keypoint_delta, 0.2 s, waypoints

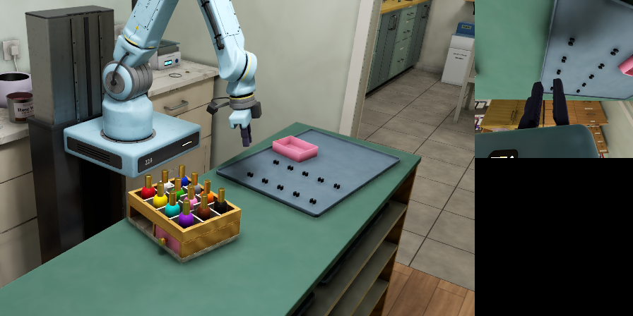R 65 509 1260, 21 98 -6, 23 0 97, 17. Base. Camera 1524, 3 41 91, 100 -7 0

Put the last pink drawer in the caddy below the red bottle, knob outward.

R524505551494500494503500491 B500500500
